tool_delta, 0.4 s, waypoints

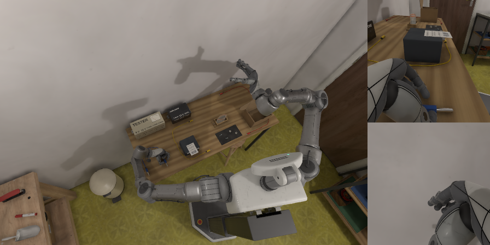R 293 786 671, -90 -12 42, 41 5 91, 104, tips 9 -10 133, 25 112 135, 7 113 135, -11 113 131. L -82 1508 397, 42 80 -43, -72 0 -70, 13, tips 16 -30 122, 18 -72 124, 6 -47 80, -11 -44 71. Base. Camera 1521, 3 90 43, 100 -4 0

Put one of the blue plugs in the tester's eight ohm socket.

R500499499500500500500 L492500509500500500499t500500500i500500500m500500500r500500500 B500500500
